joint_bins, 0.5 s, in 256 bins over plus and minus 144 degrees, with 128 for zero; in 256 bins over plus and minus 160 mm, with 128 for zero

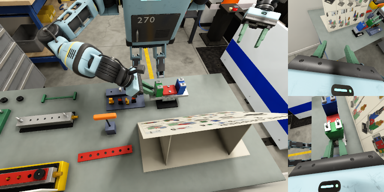R joints 93 44 -74 98 -70 57 -48, 511 -82 93, 0 75 -66, 100 1 1, 17. L joints 79 106 -47 137 -76 40 0, 406 337 230, 64 -44 -64, -57 -82 0, 58. Torso joints 441. Base. Camera 858 -165 566, -56 9 -82, 12 99 2

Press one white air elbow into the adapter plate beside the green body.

127 128 128 127 128 127 127 0 128 128 128 128 128 128 128 135 128 128 128 128
